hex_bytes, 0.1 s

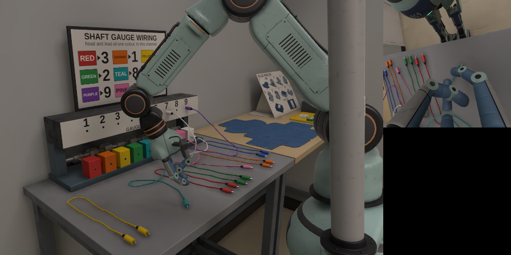R -11 353 748, 50 86 8, -85 50 -14, 25, tips 0 28 102, 15 8 147, -15 9 146. Base. Camera 1295, 0 27 96, 100 -1 0

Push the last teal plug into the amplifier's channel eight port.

7C88107FD7F98E0986D1C800800800800800800800800800800800800
